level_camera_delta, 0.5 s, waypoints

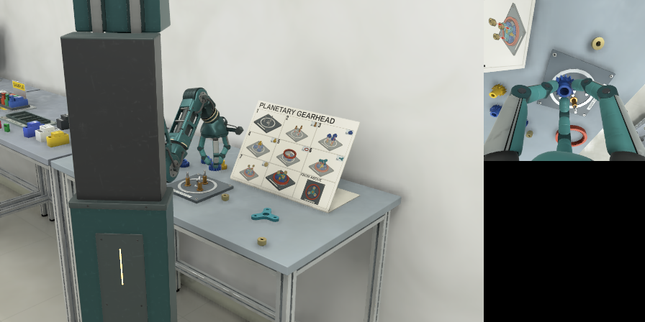R -87 643 1774, 1 100 -1, -78 0 -62, 27, tips 0 -20 153, 20 11 153, -20 11 153. Base. Camera 745, 0 34 94, 100 -1 0

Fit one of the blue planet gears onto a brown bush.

R464508526500491501485t500510496i487493494m512493494 B500500500
